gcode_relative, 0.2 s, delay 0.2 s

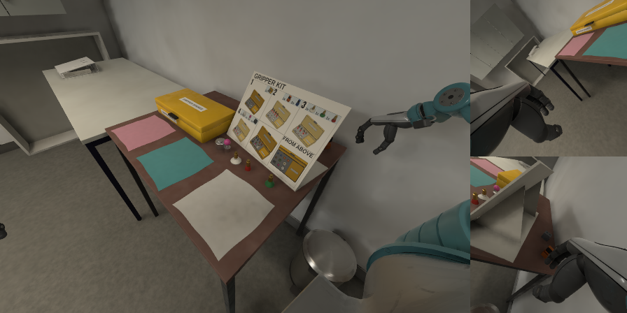R 302 -684 127, 2 10 -99, 97 -26 0, 48, tips 15 15 124, 21 78 125, 4 78 125. L 526 242 152, 8 0 -100, -100 0 -8, 32, tips 15 -23 124, 22 -71 125, 4 -70 125. Base. Head -34 41. Camera 160 -49 494, 62 -42 -66, -56 -83 0

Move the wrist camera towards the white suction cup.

T1 G91 G1 X0.0 Y0.0 Z0.0 A0.0 B0.0 C0.0 S47.6
T2 G91 G1 X0.0 Y0.0 Z0.0 A0.0 B0.0 C0.0 S32.3
M100 (base) 1.2 -12.1 0.1
